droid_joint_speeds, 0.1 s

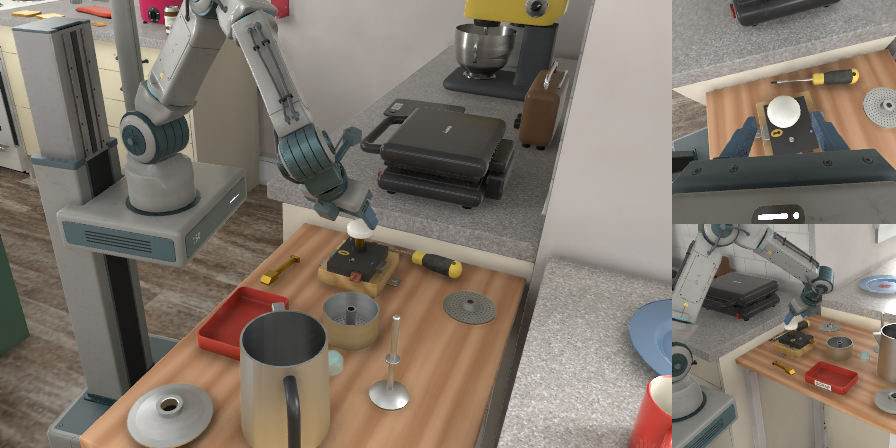R joints 15 30 -22 102 52 74 -134, 532 -135 977, 21 61 -76, 95 -32 0, 70. Torso joints 481. Base. Camera 737 -1060 1493, -22 84 -49, 96 26 3

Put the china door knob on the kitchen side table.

[-0.05, 0.11, 0.10, 0.09, 0.10, -0.17, -0.11, 0.36, 0.000, 0.000, 0.000, 0.00]
